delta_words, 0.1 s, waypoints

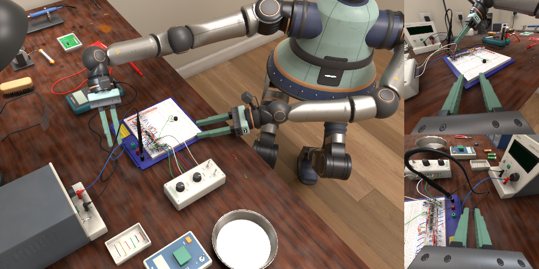R -218 763 604, 23 67 -71, -94 -3 -34, 13. L 16 797 683, -96 28 -5, -6 0 100, 36. Camera 817, 2 77 64, 100 -2 0

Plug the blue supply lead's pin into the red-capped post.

R left 10 down 5 tipaway 6 cw 2 tipleft 3 L right 2 down 14 near 2 tipright 2
